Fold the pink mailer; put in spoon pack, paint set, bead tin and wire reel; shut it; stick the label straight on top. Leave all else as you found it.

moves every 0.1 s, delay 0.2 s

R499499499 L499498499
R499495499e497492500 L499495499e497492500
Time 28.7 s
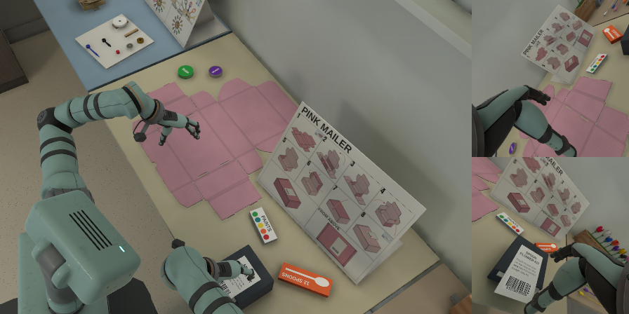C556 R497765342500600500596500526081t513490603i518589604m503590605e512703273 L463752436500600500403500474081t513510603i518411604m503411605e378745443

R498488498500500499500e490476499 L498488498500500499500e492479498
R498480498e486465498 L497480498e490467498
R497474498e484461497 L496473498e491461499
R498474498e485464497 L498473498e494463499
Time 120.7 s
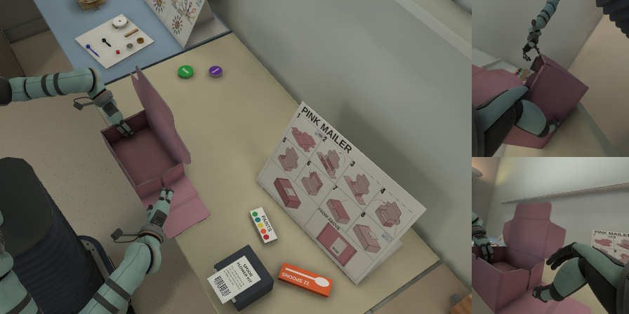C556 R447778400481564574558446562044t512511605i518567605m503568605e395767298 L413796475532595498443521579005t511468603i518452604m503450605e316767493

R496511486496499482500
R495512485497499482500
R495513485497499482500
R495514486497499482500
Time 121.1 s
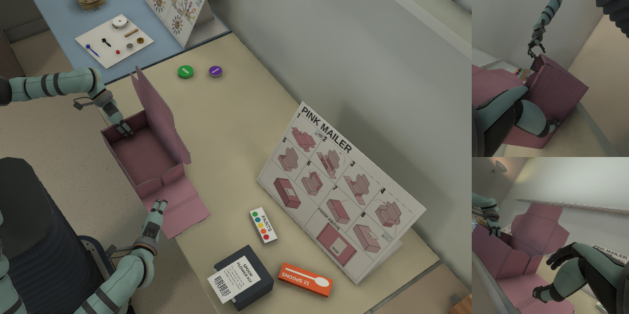C556 R446784393499571570540436566044t512511605i518568605m503568605e385770298 L413796475532595498443521579005t511468603i518452604m503450605e316767493

R496517489497500484500
R499522493497500488500
R504527499
R510526506499500498500
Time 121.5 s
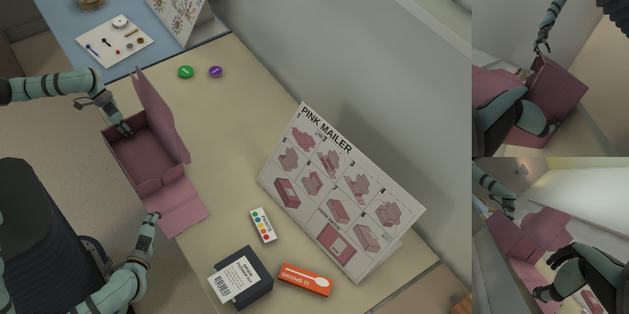C556 R445791387517572568522430568044t512511605i518568605m503568605e374774301 L413796475532595498443521579005t511468603i518451604m503450605e316767493

R517514512
R520500514
R515485511498498501500
R508473508497496501500
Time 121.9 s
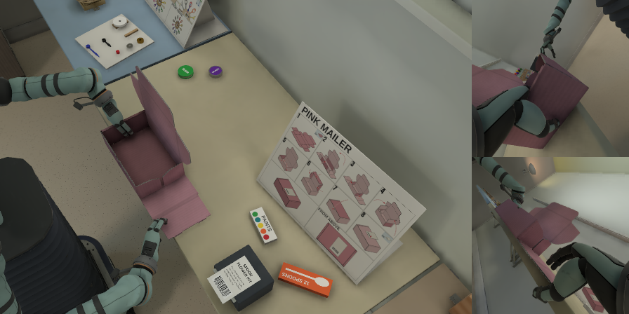C556 R450800390519572567519430569044t512511605i518568605m503568605e379777308 L413796475532595498443521579005t511468603i518451604m503450605e316767493

R501465508496493501500
R497462510495489501500
R494462514495487501500t500501500 L499511500
R492464518495486501500
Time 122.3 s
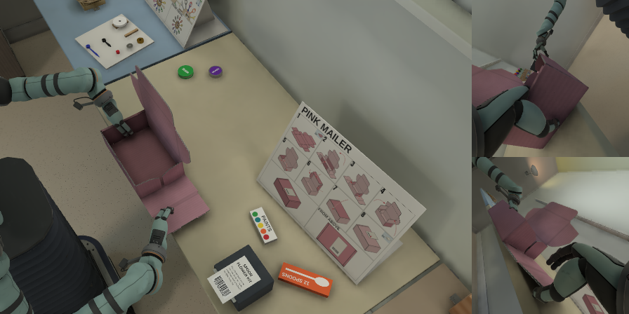C556 R453788394513575565514434574045t512510605i518568605m503568605e392771302 L413796475532595498443521579005t511468603i518451604m503450605e316767493

R490467522495485500500t501502500
R489470525494484500500t501503500
R486473528494484500500
R484477530494484499500
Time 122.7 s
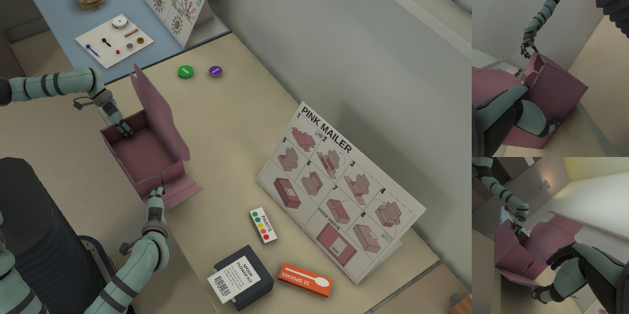C556 R448773402499581559497441580046t513509605i518568605m503568605e410761302 L413796475533594497443522579005t511468603i518451604m503450605e316767493

R482481532494485499500t500504499
R481485535494486499500
R481490536495490499500
R486492527496495499500
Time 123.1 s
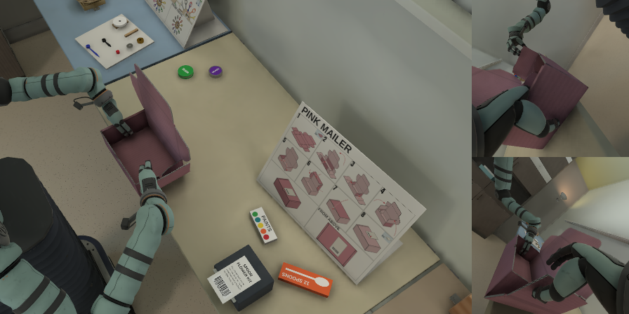C556 R440764415487586549477449583044t513511604i518568605m503568605e426754313 L413796475533595497443522579005t511468603i518451604m503450605e316767493

R503490499501500500500
R519486476504503501500t500501500
R527482477504504501500
R529486484503504501500
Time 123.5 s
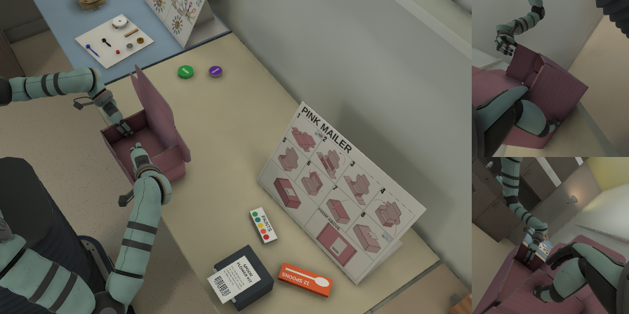C556 R438760420485587546472451583043t513512604i518568605m503568605e429751315 L413796475533595497443522579005t511468603i518451604m503450605e316767493

R527503480502506501500t500500501
R525518472502509501500t500499501e480512482
R524523467503509500500
R524525467503509500500t500499500
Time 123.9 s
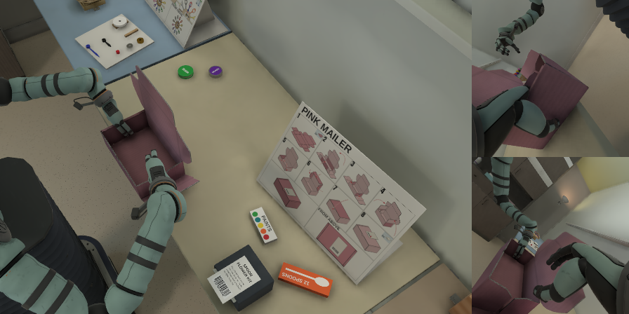C556 R451758410488585551480447583043t513513604i518568605m503568605e425752309 L413796475532595498443521579005t511468603i518452604m503450605e316767493

R524526468503510500500
R520522472502508500500
R511512485501504500500
R503503497500502500500
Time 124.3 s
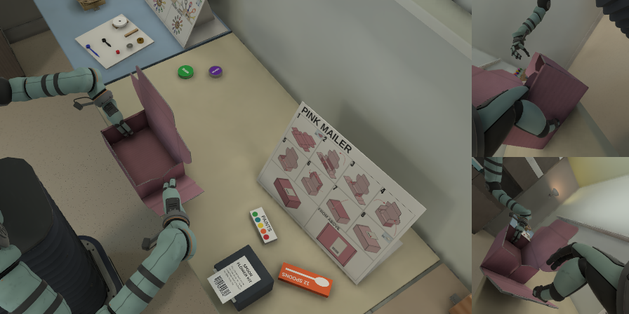C556 R462769395495582557492443582044t513511605i518568605m503568605e416757303 L413796475532595498443521579005t511468603i518452604m503450605e316767493

hold
hold
hold
hold
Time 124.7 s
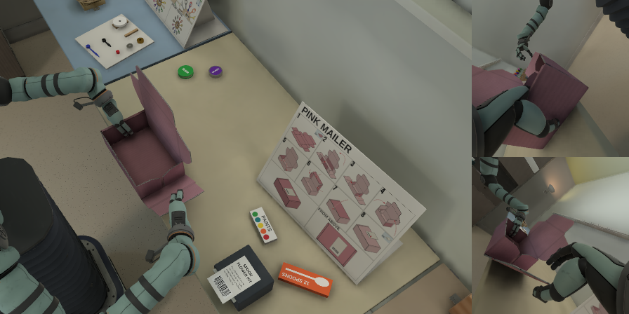C556 R463771393496582557494442582044t513511605i518568605m503568605e415758303 L413796475532595498443521579005t511468603i518452604m503450605e316767493

R500499502
R501499502
hold
hold
R507515491507503500500
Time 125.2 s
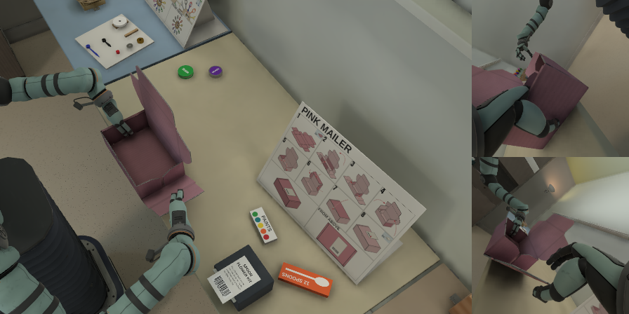C556 R464771393496582557494442582044t513511605i518568605m503568605e415758303 L413796475532595498443521579005t511468603i518452604m503450605e316767493

R513531483513506501500
R507537491513506501500
R497534505510504500500t500497500i500503500m500502500
R491518515506501499500t500494500i500506500m500506500
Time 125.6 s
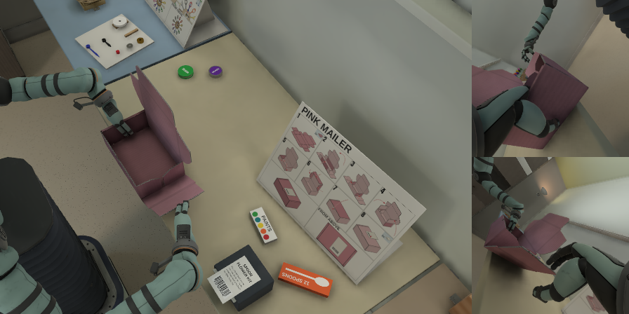C556 R467782389499572569500431572044t513511605i518568605m503568605e408767307 L413796475532595498443521579005t511468603i518452604m503450605e316767493

R488501519503498499500
R488489519502496500500m500504500
R489482519502494500500t500498500
R490480519502492500500t500494500i500505500m500506500
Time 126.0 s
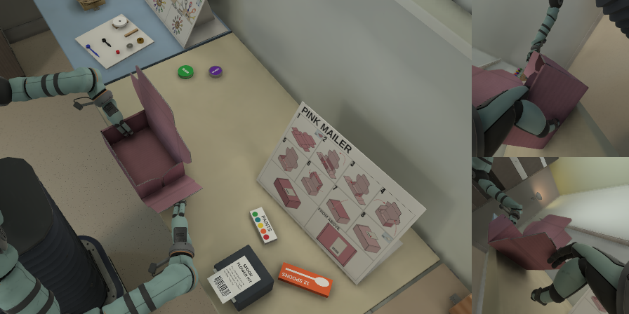C556 R463785396498567574498426567054t513506605i518573605m503573605e404772312 L413796475532595498443521579005t511468603i518452604m503450605e316767493

R490481519502490500500i500505500
R490485521501486501500i500505500
R491487523501484501500i500503500
R491489523501484500500t500496500i500506500m500504500
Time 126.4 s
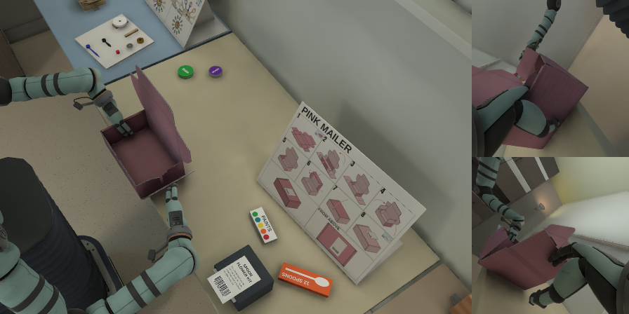C556 R458777405486565575488424564064t513501605i518577605m503578606e411770316 L413796475532595498443521579005t511468603i518451604m503450605e316767493

R490491524500485500500t500496500i500506500
R488493525500488500500i500506499
R486497526500491500500t500497500i501506499m500503500
R485503525500495500500t500496500i501507499m500503500
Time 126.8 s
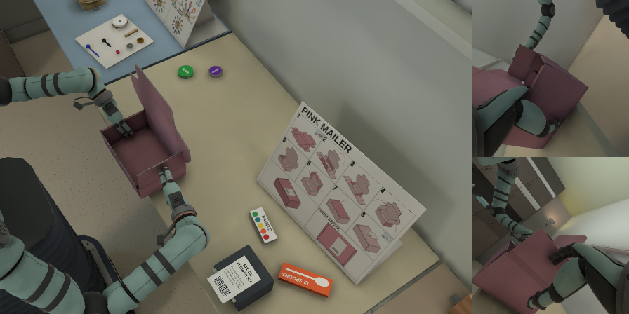C556 R453774415470564570474423559073t513497605i517582606m503582606e420767326 L413796475532595498443522579005t511468603i518452604m503450605e316767493

R485507524500498500500t500503500i500499500m500498500
R486509522t500510500i500489501m500491500
R488510519499501498500t500511500m500489500
R493510515499501497500t500509500i500493499m500488500
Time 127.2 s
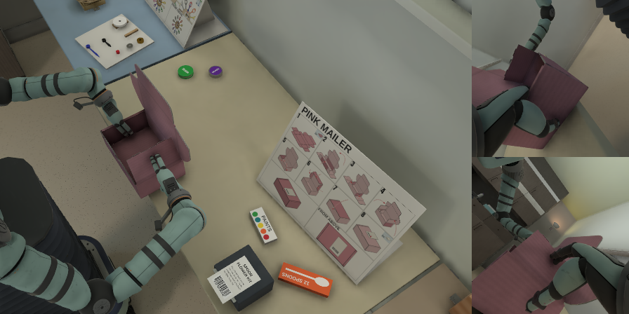C556 R446777425466564569471423557070t513499605i518583606m503579605e419769333 L413796475532595497443522579005t511468603i518452604m503450605e316767493

R497509511499502496500t500510500i500494499m500488500
R499509509498502495500t500499500i500491499m500489500
R498510510496501494500i500489500m500495500
R497510510494501494500i500496500m500494500
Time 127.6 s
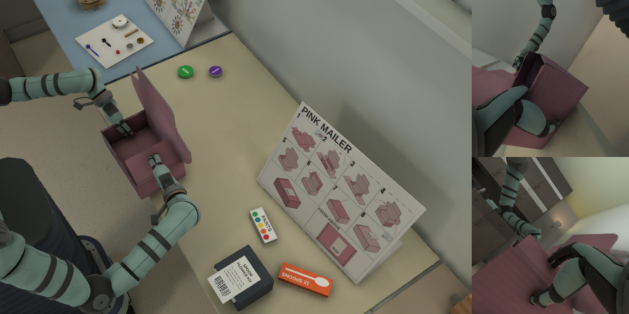C556 R445780429472567568468426559055t512503604i518572605m503569606e418770335 L413796475532595498443521579005t511468603i518452604m503450605e316767493

R497509507493502493500t501502500i500495500m500500499
R497508505493501493500t502512501i500498499m500498499
R497507504492501493500
R497506504492501493500i500498500m500498500
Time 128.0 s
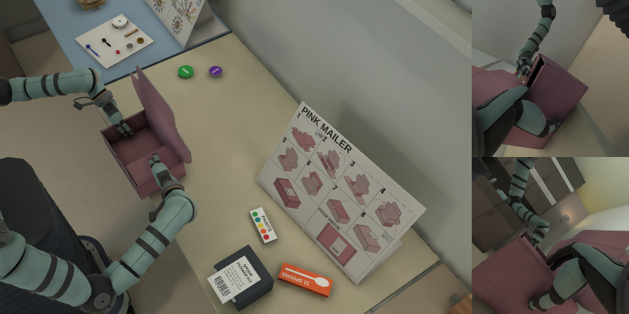C556 R444785431482578560461438568054t511499604i518566605m503565605e418770335 L413796475532595498443521579005t511468603i518452604m503450605e316767493

R497506504493500494500t502509501
R498506503494500494500
R498506503494500494500t503508501
R498505502493500494500
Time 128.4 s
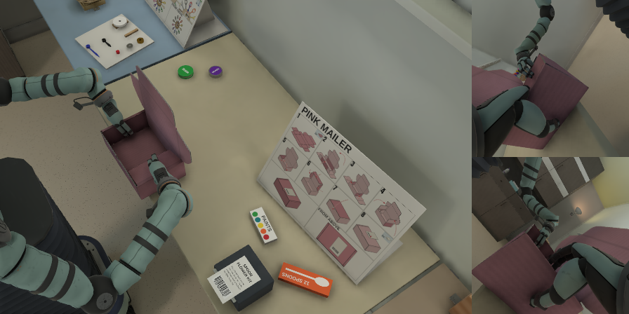C556 R444787432490584553456449574051t511501604i518565605m503564605e420768334 L413796475532595498443521579005t511468603i518452604m503450605e316767493

R498506502493500494500
R499506501493500493500i500498500m500499500
R499505500493500493500
R499504500493500493500t502506500i500496499m500497499
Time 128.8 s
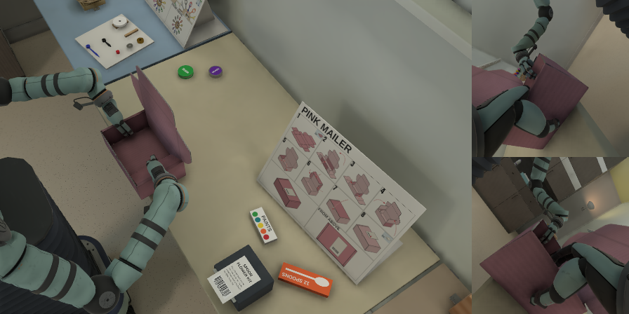C556 R444789431499590544452461578049t512503605i518565605m503564605e422766334 L413796475532595498443521579005t511468603i518452604m503450605e316767493

R499504500492500493500
R500505499492500493500t501505500i500495500m500496500
R500504499493500493500
R500502500496500496500t500505500i500495500m500496500
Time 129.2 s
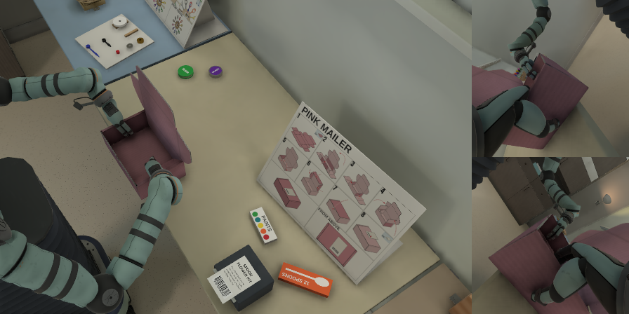C556 R444791431509594533448476582043t513507605i517563605m503562604e425764334 L413796475532595498443521579005t511468603i518452604m503450605e316767493

Rt500505500i500494500m500496500
Rt500506499i500494499m500495499
Rt500508499i500493499m500495499
R500500500499500500500t500510499i500493499m501495500
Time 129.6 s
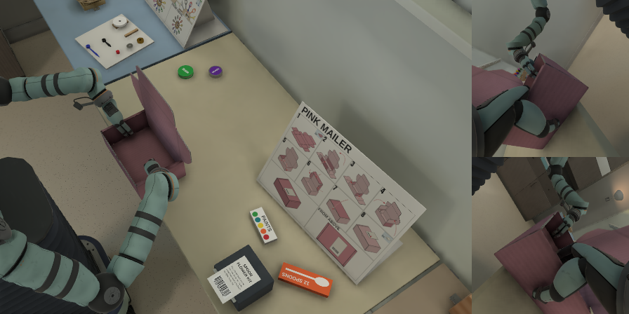C556 R444792431512595530447480583036t512510605i517559605m503558605e425764334 L413796475532595498443521579005t511468603i518452604m503450605e316767493

R500500501495500497500t500511499i500493499m501495500
R500501503490500494500t500512498i500493498m500495499
R500502504488500492500t500514498i500493498m500494499
R501502503488500492500t500515498i500493499
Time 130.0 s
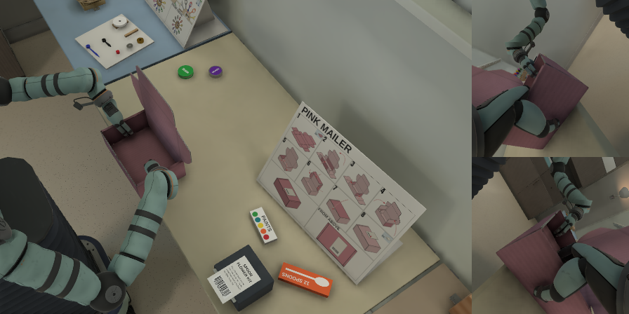C556 R444793430516596523447489584028t512513604i518554604m504554605e428762335 L413796475532595498443521579005t511468603i518452604m503450605e316767493

R501501501491500495500t500516497i500494499m500496499
R501500500t500517497i500494499m500496499
R502500499t500517496i500492498m500495499
R503500497501500500500t500518496
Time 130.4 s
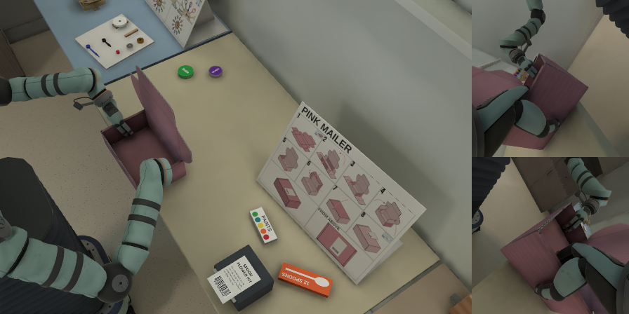C556 R445793430524596511446504584023t513516604i518551604m503551604e431759338 L413796475532595498443521579005t511468603i518452604m503450605e316767493

R503500497503500502500t500518496i499490497m500494498
R503500497505500504500t500518495m500493497
R503500497506500504500t500518495i499488496m500492497
R503499497507500504500
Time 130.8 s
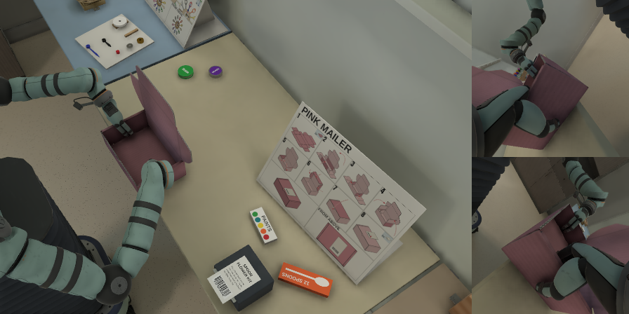C556 R446793429520597516446497584020t512519604i518552605m503552605e430759336 L413796475532595498443521579005t511468603i518452604m503450605e316767493

R503499497507500504500t501518495i500486495m501490496
R503499497507501505500t501518495i499485494m501489495
R503498497508501505500t501519494i499484493
R503499497508500505500
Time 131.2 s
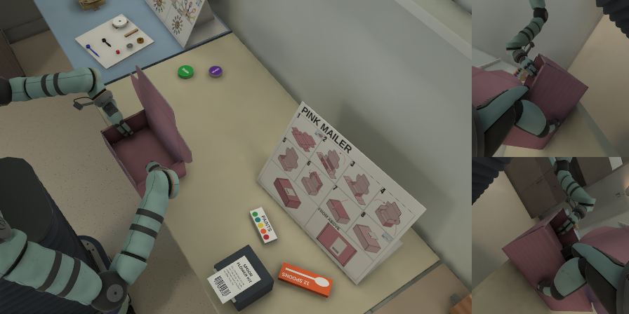C556 R446793429514595526447485583018t512521603i518552605m503553606e427762333 L413796475532595498443521579005t511468603i518452604m503450605e316767493

R503499498505500503500t502522493i499482493m501485494
R501499499502500501500t502518494i500485495m501487495
Rt501514496i501489496m500490496
Rt501514496i502492497m499493497
